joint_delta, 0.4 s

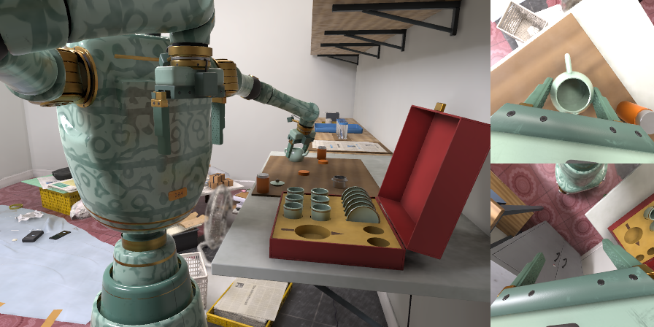R joints 111 43 -81 124 -116 122 -139, 384 -156 260, 0 0 -100, 0 100 0, 110. L joints 108 117 -119 64 100 -91 -40, 23 796 41, -38 15 -91, 36 93 0, 73. Torso joints 286. Base. Camera 823 -562 362, -61 76 -23, 78 63 1

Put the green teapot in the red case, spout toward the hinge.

R499501499501499499500500 L475509536532508472528489 B500500500
